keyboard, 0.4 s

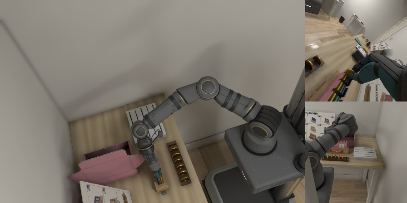R -126 1250 504, 3 100 -9, 32 -9 -94, 2, tips 14 32 104, 18 47 106, 8 46 105. Base. Camera 2195, -10 82 57, 99 12 0

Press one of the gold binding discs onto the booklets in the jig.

> r6 w1 z8 thumb 0 -5 1 index 0 7 -1 middle 0 6 0
